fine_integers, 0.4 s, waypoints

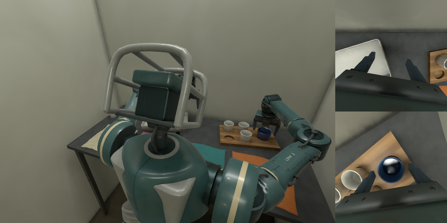R 645 -261 68, 23 -3 -97, -8 -100 1, 92. L 632 180 137, 21 -1 -98, -8 -100 0, 85. Base. Camera -251 -219 635, 72 49 -49, 53 -84 -6
64494,-26097,6825,30940,-1226,3708,9152,63194,17987,13676,31180,-1246,3254,8476,0,0,0

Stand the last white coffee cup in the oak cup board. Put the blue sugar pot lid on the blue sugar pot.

63352,-21815,10961,31063,22,4065,8711,63181,17937,13648,31154,-1260,3311,8476,-6,16,1
